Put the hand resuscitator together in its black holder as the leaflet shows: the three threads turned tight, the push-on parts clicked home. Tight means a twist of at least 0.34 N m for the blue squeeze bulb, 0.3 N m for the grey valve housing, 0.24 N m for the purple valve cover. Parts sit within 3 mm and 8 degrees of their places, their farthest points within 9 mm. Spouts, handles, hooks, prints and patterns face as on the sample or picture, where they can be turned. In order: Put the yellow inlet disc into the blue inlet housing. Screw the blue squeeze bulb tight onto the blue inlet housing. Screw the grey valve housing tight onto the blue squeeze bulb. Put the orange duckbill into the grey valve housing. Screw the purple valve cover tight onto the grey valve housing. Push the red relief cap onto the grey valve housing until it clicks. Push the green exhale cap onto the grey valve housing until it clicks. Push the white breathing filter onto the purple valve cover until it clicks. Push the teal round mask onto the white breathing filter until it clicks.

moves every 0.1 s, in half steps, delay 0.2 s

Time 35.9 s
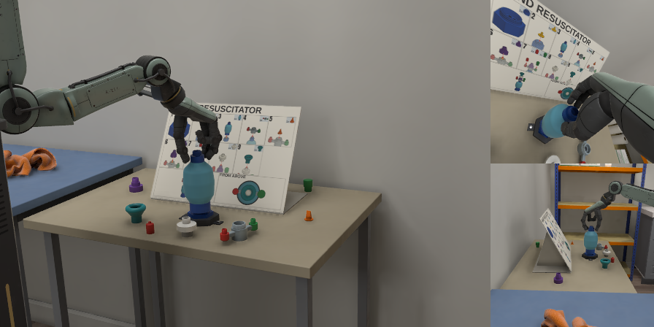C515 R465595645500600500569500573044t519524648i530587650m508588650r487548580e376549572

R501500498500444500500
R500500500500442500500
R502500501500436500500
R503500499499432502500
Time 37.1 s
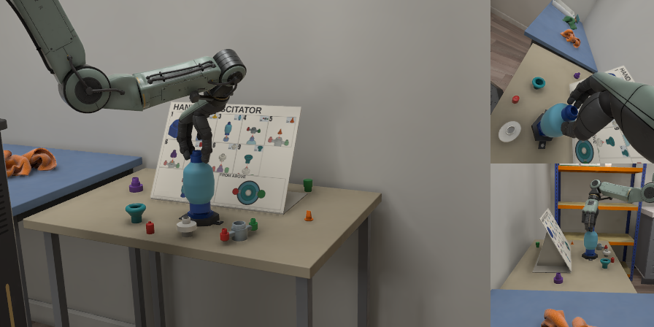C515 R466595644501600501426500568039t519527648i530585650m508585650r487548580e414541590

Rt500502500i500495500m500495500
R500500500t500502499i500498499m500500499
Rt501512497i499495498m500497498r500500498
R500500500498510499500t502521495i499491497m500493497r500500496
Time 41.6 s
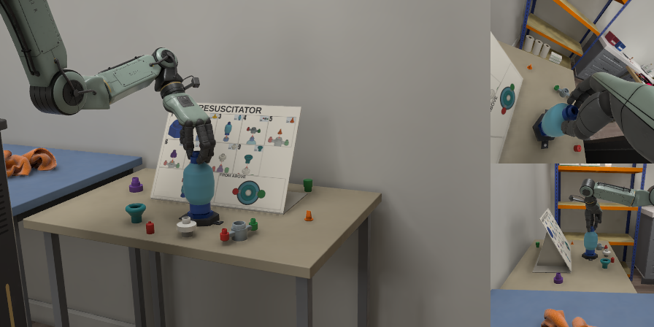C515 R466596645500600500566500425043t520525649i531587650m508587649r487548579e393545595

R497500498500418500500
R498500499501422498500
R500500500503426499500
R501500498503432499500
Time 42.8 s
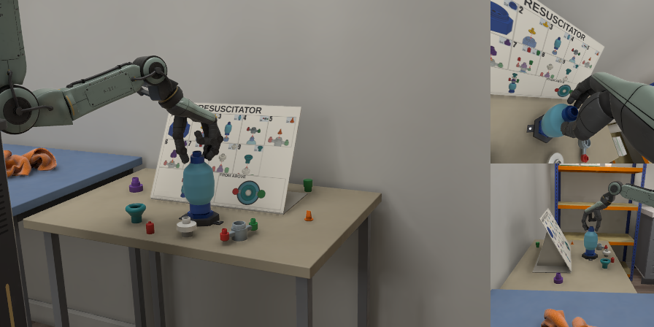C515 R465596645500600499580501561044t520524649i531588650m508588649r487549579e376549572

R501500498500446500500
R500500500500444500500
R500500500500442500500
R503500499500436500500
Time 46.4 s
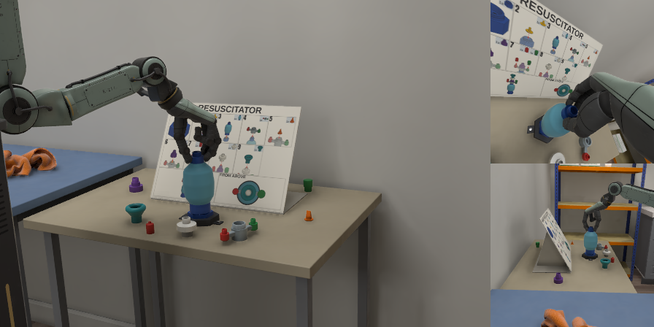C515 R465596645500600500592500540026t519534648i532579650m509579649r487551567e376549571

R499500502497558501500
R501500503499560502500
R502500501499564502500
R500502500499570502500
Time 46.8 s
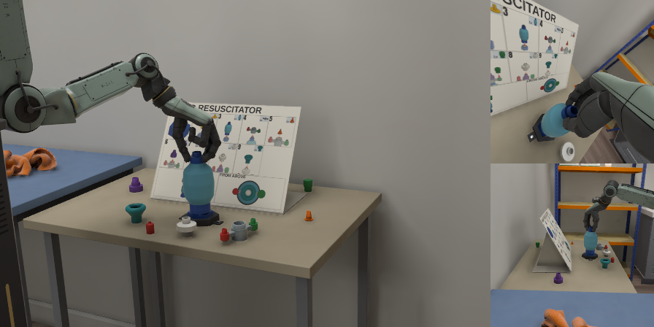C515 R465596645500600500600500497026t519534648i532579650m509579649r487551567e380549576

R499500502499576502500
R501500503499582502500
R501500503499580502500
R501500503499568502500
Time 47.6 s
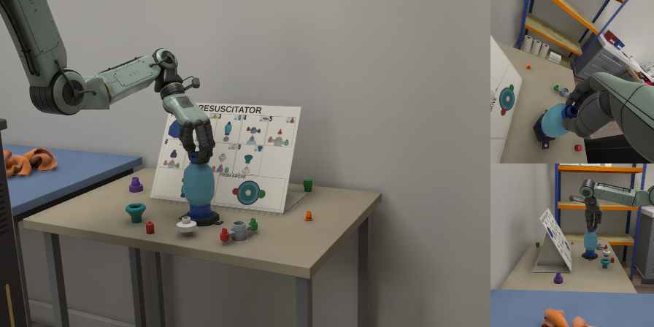C515 R466596645500600500555500417026t519534648i532579650m509579649r487551567e395544598

hold
Rt505527491i497485495m499488495
Rt501507499i499496499m500497499
Rt500499500i500501500m500501500
hold
Ri500501500
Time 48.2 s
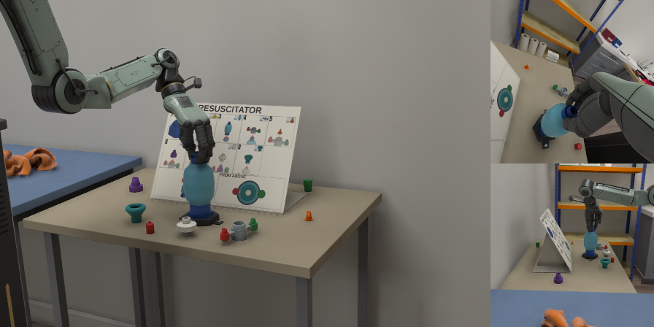C515 R466596645500600500555500417028t519532649i532579650m509580649r487551567e395544598

Rt501500500i500501500m500501500
Rt501497500i500503500m500503500
Rt501494500i499505500m500507500r500498504
Rm500507500r500497507
Rt500498500i499502500m500504500r500498509
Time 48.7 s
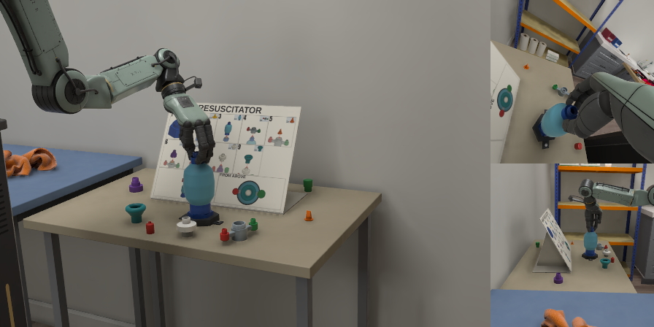C515 R466596645500600500555500416034t519529649i532583650m509583649r487551568e395544598

R498500499500494500500t500499500i499502499r500499507
R498500499500474500500t500499500r500500505
R500500500500452500500i500502500
R498500499500430500500
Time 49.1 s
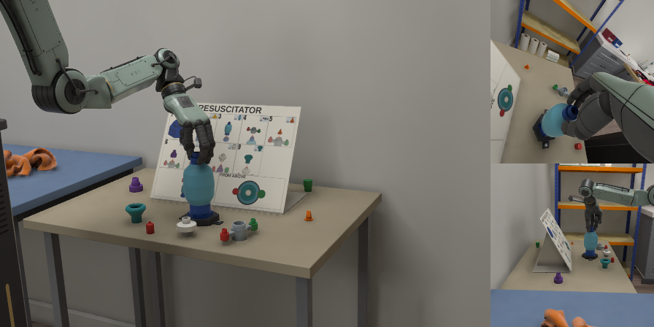C515 R465596645500600500559500419043t520526649i531586650m509589649r487548577e394545596

R498500499502418501500r500500501
R498500499503420499500
R499500497501424498500
R498500499501428498500
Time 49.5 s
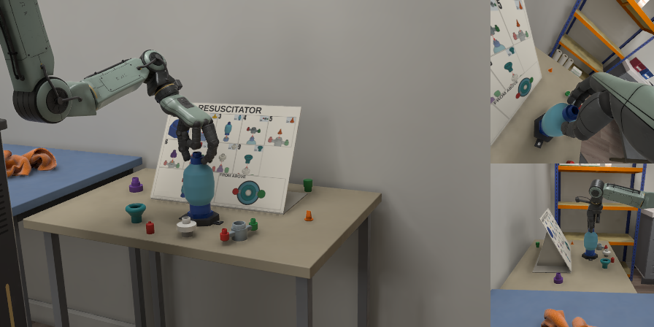C515 R465596645499600499592501461044t519525648i531588650m509589649r487548579e385548582

R500500500501434498500
R500500500501440498500
R501500498503442499500
R501498498503444499500
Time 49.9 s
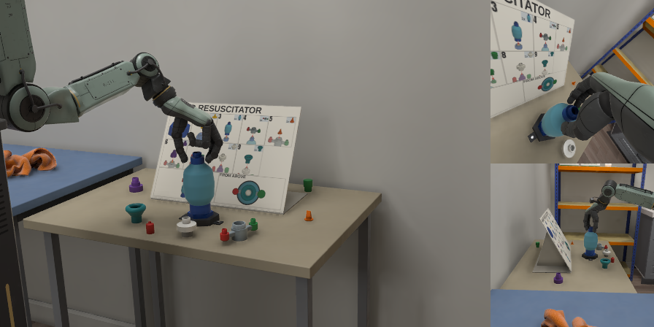C515 R465596645500600499599500513044t519525648i531588650m509589649r487548580e378549573

R498500499502446501500
R500500500500448500500
R501500498500448500500
R501500498500446500500
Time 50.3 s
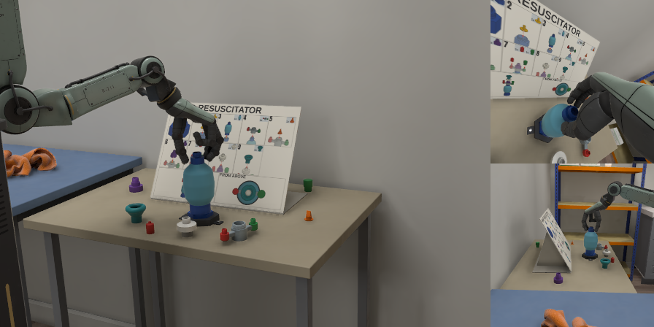C515 R465596645500600500585500553044t519525648i531588650m509589649r487548580e376549571

R501500498500444500500
R502500501502444501500
R500502500502444501500m499501500
R503500499500440500500i500499500m499499500
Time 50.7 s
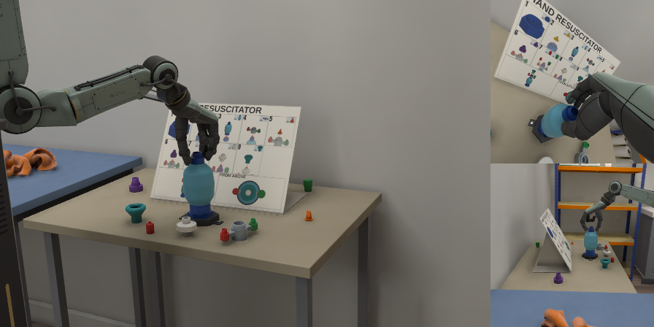C515 R465596644500600500556500583044t519525648i531588650m509589649r487548580e380549574

R501500498499434502500
R501500498499436502500t500503500i500496500m500497500
R502500501500444500500t500507500i500493500m500495500
R500500500500460500500t500510500i500491500m500492500
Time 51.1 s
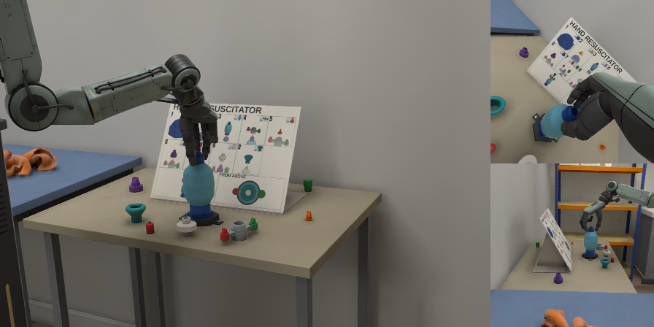C515 R465596644500600500512500599043t519525648i531587650m508588649r487548580e391548579

Rt500511500i500493500m500490500
Rt500497500i500498500m500491500
R500500500499500502500t500506498i499496499m500499499r500500499
Rt501515496i499493498m500498498r500500496
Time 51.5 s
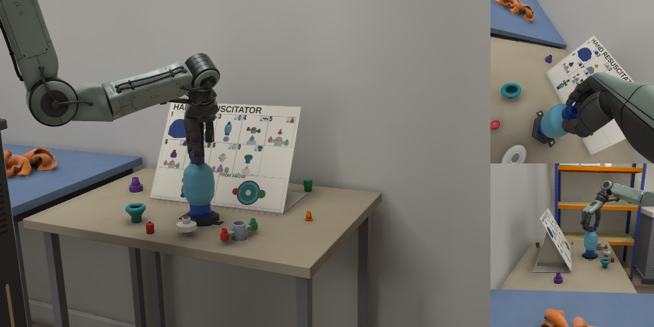C515 R465596644501600501488499599030t520531649i531580650m508580650r487548580e395547581

Rt501513497i499497499m500501499
Rt501512497i499495498m500498498r500500496
R498500499500504500500t502516496i499491498m500494498r500500497
R498500499498518499500t503525493i498486496m500489496r500500497
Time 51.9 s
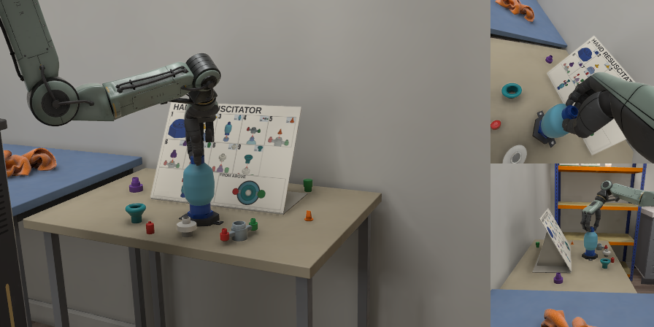C515 R466596644500600500488500599029t520533648i531580650m508581649r487548576e396547581

R500500500498532499500t503528490i498484495m500487495r500500497
R499500502500534500500t504530490i497483495m499486495r500501497
R500500500501534498500t507534487i497481494m499483494r500501497
R500500500501532498500t510538485i497480494m499481493r500501497
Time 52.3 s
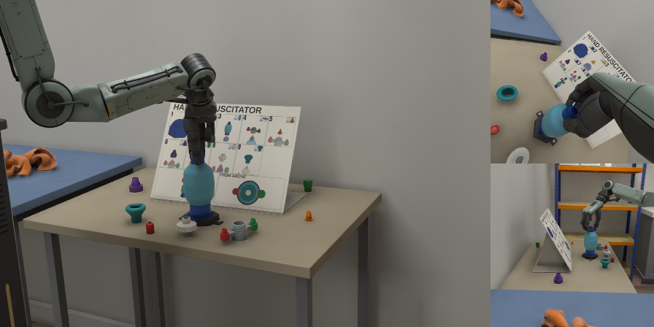C515 R465596644500600500504500600027t516534648i532578650m508581649r487549572e391548579

R500500500500532500500t512540484i497480493m499480492
R500500500500532500500i496480493r500501498
R500500500500530500500t513540484r500502499
R500500500498524499500t514540484r500502499
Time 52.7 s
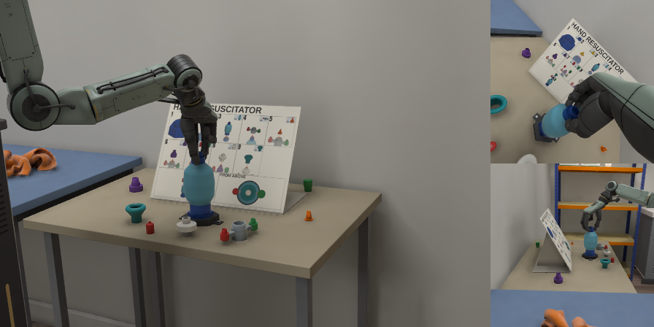C515 R465596644500600500528500596026t514534648i532577650m508581649r487550569e384549576

R500500500499516497500
R500500500501512498500t516540483
R502500501500512500500
R502500501500512500500
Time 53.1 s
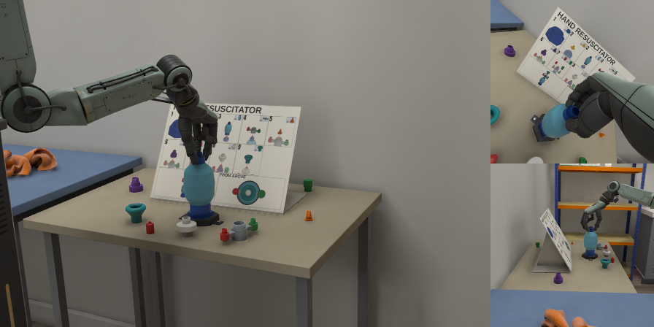C515 R465596644500600500542500591025t513534648i532576650m508581649r487552568e381549575

R500500500500512500500t518540483
R500500500498514499500
R500500500498514499500
R500500500500512500500
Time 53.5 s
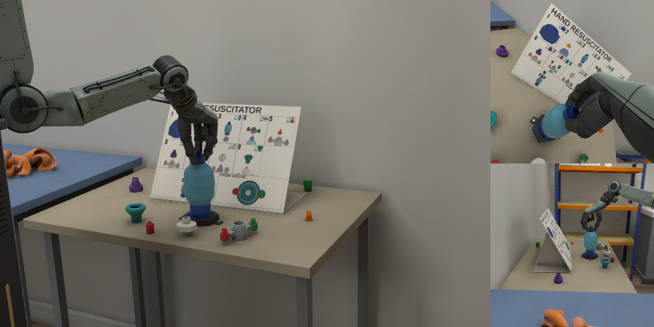C515 R465596645500600500550500587026t514534648i532577650m508581649r487552568e380549574

R501500498500512500500t518540484
R500500500500496500500
hold
R502500501500500500500t518540483
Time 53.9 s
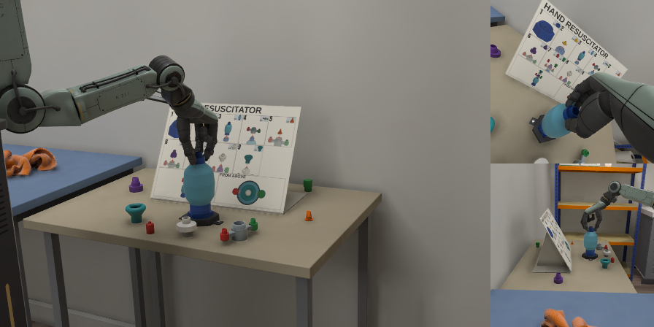C515 R465596645500600500554500584025t514534648i532576650m508581649r487552568e379549574

hold
R500500500
R500500500500510500500
R501498498500522500500t518539483
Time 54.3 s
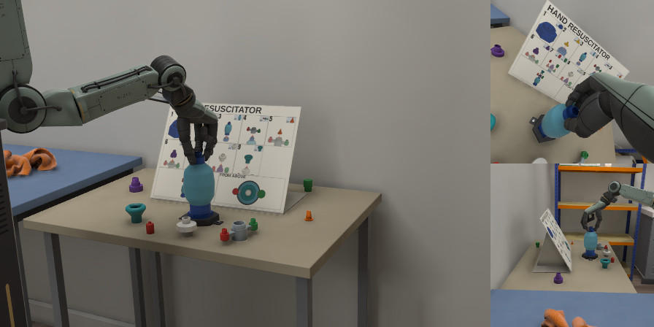C515 R465596645500600500551500586026t517534648i532576650m508581649r487552568e380549574

R501498498500530500500
R503498499500534500500
R500500500500526500500t500533486i497484494m499478491
Rt491515494i499489497m500496500
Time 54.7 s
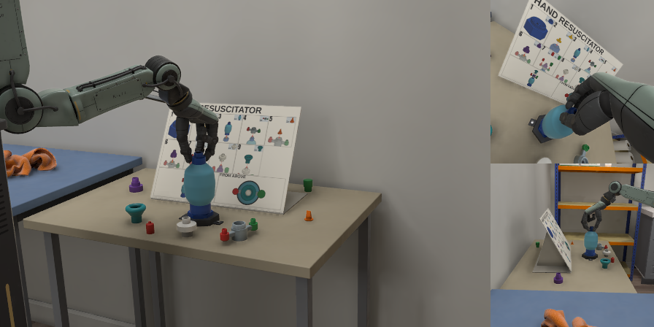C515 R465596644500600500566500575000t534555641i529567647m507565643r487552568e377549573

Rt490511497i499490498m501501503
Rt489482507i502505502m501513507r500499502
Rt489482506m501513507r500498509
Ri501505501r500498508
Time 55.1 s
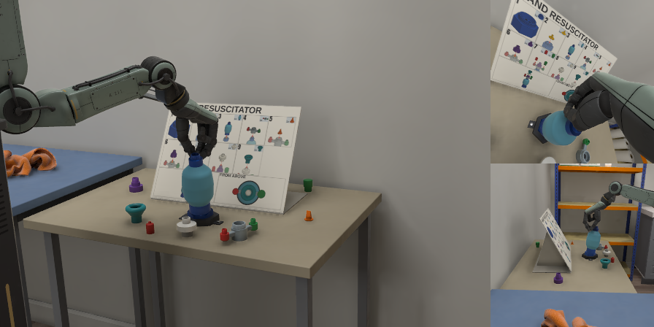C515 R465596644500600500570500572000t527554644i529569649m508564645r487552568e377549572

Rt496491503r500499507
Rt498493502r500499505
Rt498493502
Rt498493501r500499502
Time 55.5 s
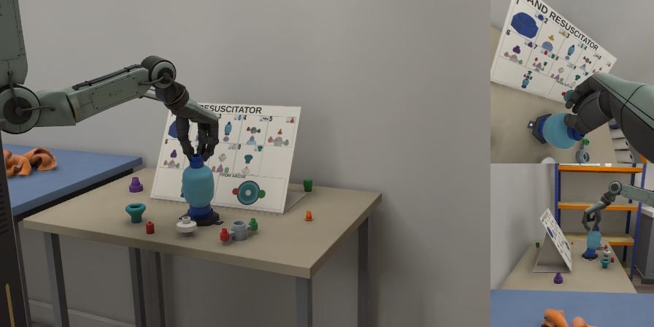C515 R465596645500600500570500572013t520541648i530574650m508574650r487549578e377549572

R499494497
R498478499t499493501
R500464500t500498500
R500462500500496500500t501503500
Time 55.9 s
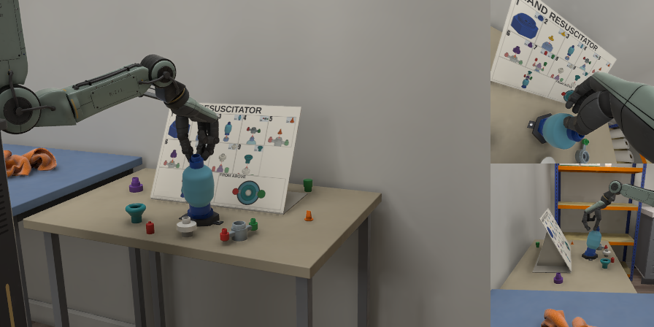C515 R465594644500600500570500572019t518535649i530574650m508574650r487548580e377549572

R499468497500490500500t501500499i500504500m500504500
R501478494503482499500t501495500i500508500m500508500
R502484489508474498500t501491500i500511500m500511500
R502484480511470497500t500489500i500511500m500511500
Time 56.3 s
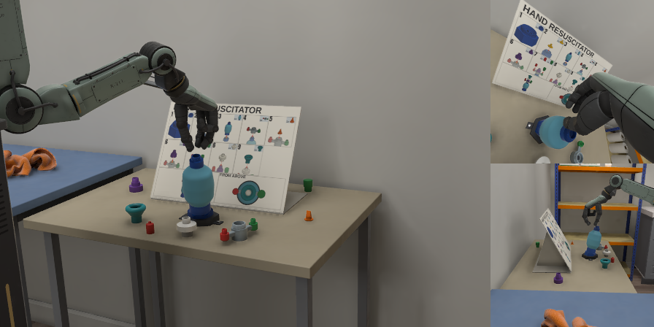C515 R465586644501600502562498579027t519533649i530579650m508579650r487548580e378549573

R502484473512470495500t500489500i500511500m500511500
R502486469514472496500
R503494467515472497500
R501504466514470499500
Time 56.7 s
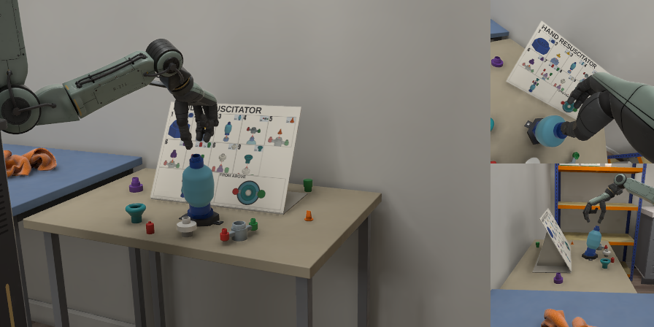C515 R466583639503599511545489589050t519522649i530591650m508591650r487548580e378549573

R499512467513472501500
R499516474512476500500
R500512484507484500500
R500506493
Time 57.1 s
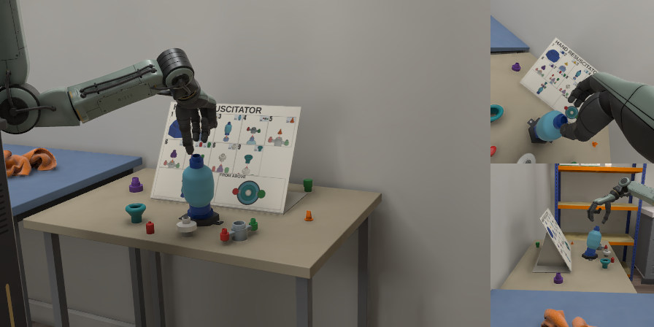C515 R466585633500598522525479594052t519520649i530592650m508592650r487548580e380549573

hold
hold
hold
R500512504
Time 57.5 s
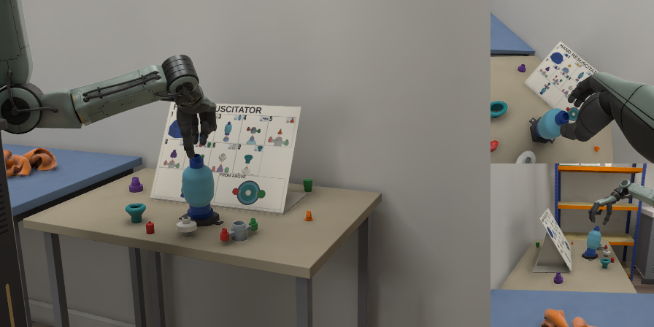C515 R466586632499597523522478595052t519520649i530592650m508592650r487548580e380549573

R500526507
R500532507
R499534509
R498530508
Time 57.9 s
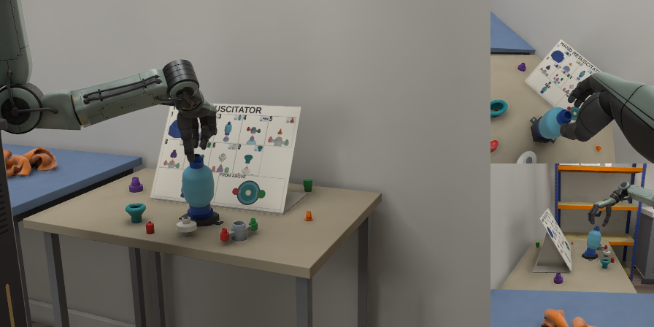C515 R466590633499597523523478595052t519520649i530592650m508592650r487548580e380549573

R499524506498500499500
R501514503
R502504501500500500500
hold
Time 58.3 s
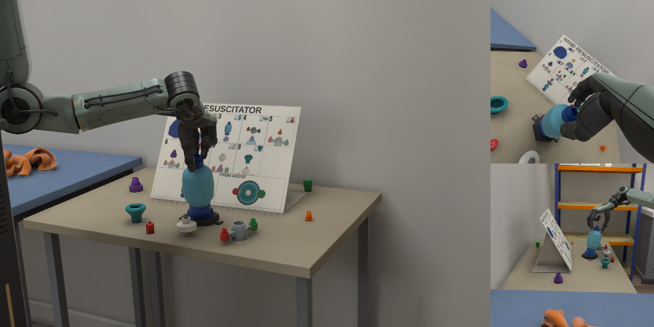C515 R466596634499598522522479595052t519520649i530592650m508592650r487548580e380549574

Rt500503500i500499500m500498500
Rt500507500i500495500m500495500
Rt500510500i500492500m500492500
Rt500511500i500490500m500490500
Rt500511500i500490500m500489500
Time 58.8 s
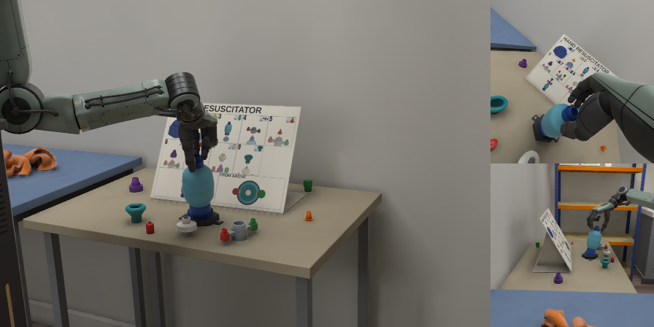C515 R466596634499597522522478595041t519527649i530587650m508587650r487548580e380549574

Rt500505500i500490500m500490500
Rt500503499i500501500m500499499r500500499
R498502499t501511497i499499499m500498498r500500497
Rt502518494i499497498m500495496r500500496
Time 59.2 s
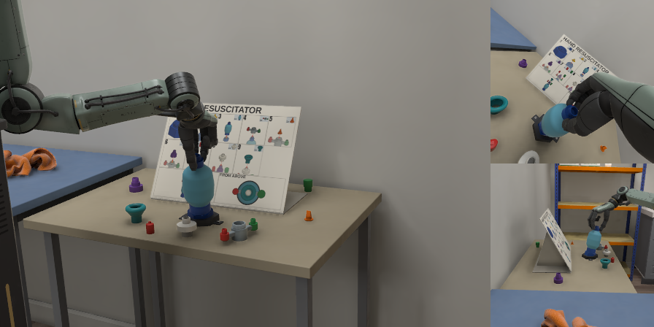C515 R466595634499597522522478595030t519531650i531580650m508580651r487548580e380549574

Ri499494498
Rt501517496i499491498m500489497r500500497
Rt501516496r500500497
Rr500500497
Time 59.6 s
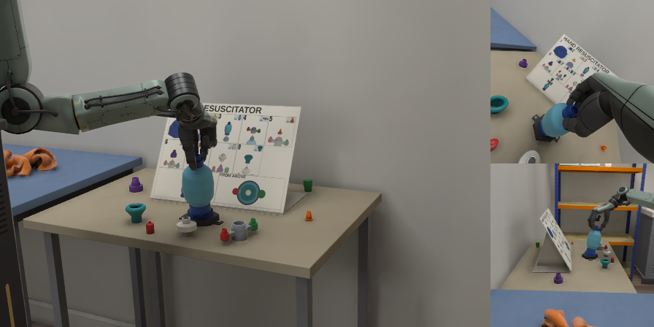C515 R465596634499597522522478595028t520534648i530582649m508582649r487548576e380549573

Rm499490497r500500497
Rr500501497
R500500500
R500500507496500500500r500501497
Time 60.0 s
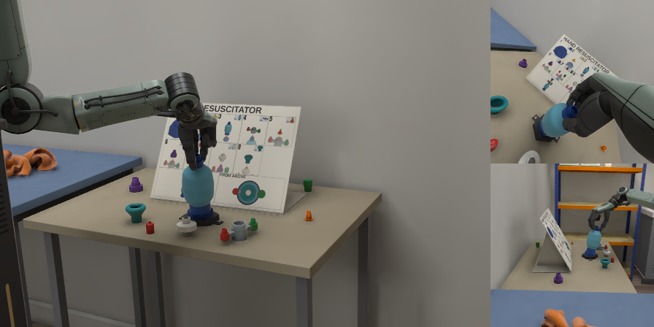C515 R465596634499597522522478595028t520534648i530581650m508581650r487548572e380549573

R502498513493500500500
R500498516490500501500
R499498518488500500500r499502499
R499498518489500498500
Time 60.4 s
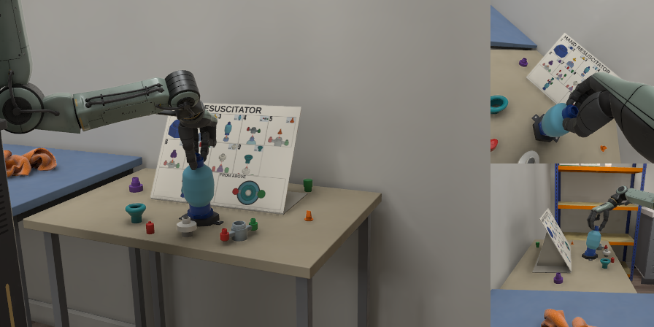C515 R466596636499598518523483596028t519534648i530581650m508581650r487550569e381549574

R499498518489500498500
R499500518491500499500
R500500519491500499500
R501500517488500500500
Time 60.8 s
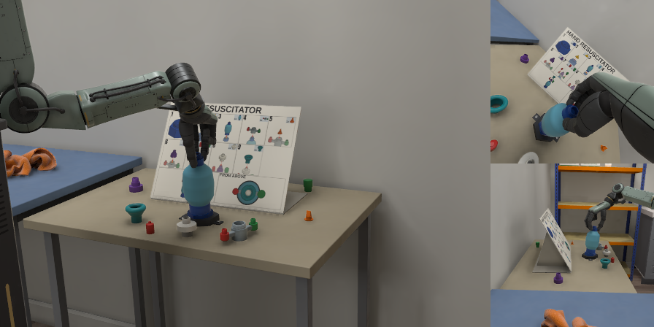C515 R465596640500600510522491597028t519534648i530581650m508581650r486552568e383549575

R500500516488500500500
R500500516491500499500
R499500513493500500500
R499500509
